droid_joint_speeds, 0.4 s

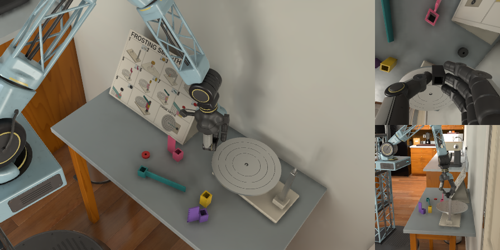R joints -11 47 -31 113 -123 -22 85, 687 -168 944, 17 -9 -98, 83 55 9, 26, tips 0 -24 176, 30 22 177, 0 25 179, -30 21 178. Torso joints 638. Base. Camera 16 -740 2026, 45 48 -76, 77 -64 6

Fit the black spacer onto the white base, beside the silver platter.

[0.06, 0.03, -0.33, -0.27, -0.21, -0.40, 0.31, 0.93, 0.000, -0.003, -0.001, 0.000, 0.000, 0.000, 0.000, 0.000, 0.000, 0.000, 0.000, 0.000, 0.002, 0.000, 0.000, 0.000]
